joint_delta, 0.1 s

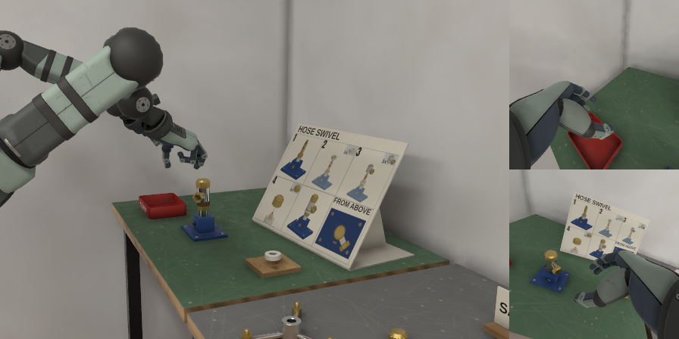R joints 134 32 69 117 69 11 34, 529 -102 213, 25 43 -87, 86 -50 0, 50, tips 13 9 105, 20 71 105, 5 71 105, -9 34 56. L joints 136 13 27 85 34 2 44, 688 188 198, 47 -40 -78, -65 -76 0, 34, tips 13 -7 105, 13 -71 105, 5 -37 63, -9 -34 55. Torso joints 696. Base. Camera -162 -1093 442, 66 72 -20, 74 -68 1

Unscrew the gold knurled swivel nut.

R501501500502500500501501t500500500i500500500m500501500r500500499 L501500500502501500501499t500500500i500500500m501500499r500500500 B545528496
